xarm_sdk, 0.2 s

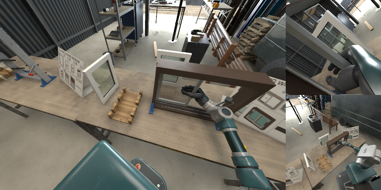R 575 70 179, -33 94 1, 94 33 3, 11, tips 15 32 124, 21 58 126, 3 57 125, -12 56 122, -27 56 109. Base. Head 36 50. Camera 116 43 604, 51 38 -77, 59 -81 0
arm.set_servo_cartesian([575.3, 70.3, 178.7, 67.4, -87.9, -138.1])
arm.set_gripper_position(94)
arm.move_thumb(15.2, 31.9, 123.9)
arm.move_index(21.1, 58.1, 125.6)
arm.move_middle(3.2, 57.0, 124.7)
arm.move_ring(-12.4, 55.8, 121.6)
arm.move_little(-27.5, 56.2, 109.2)
base.move(0.0, 0.0, 0.0)
head.move(36.0, 50.5)

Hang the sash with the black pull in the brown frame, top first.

arm.set_servo_cartesian([586.3, 39.4, 179.9, 71.3, -89.6, -144.3])
arm.set_gripper_position(343)
arm.move_thumb(15.2, 15.2, 123.9)
arm.move_index(21.1, 76.2, 125.6)
arm.move_middle(4.2, 72.1, 124.7)
arm.move_ring(-12.4, 74.5, 121.7)
arm.move_little(-27.9, 74.3, 110.1)
base.move(0.0, -0.1, 0.0)
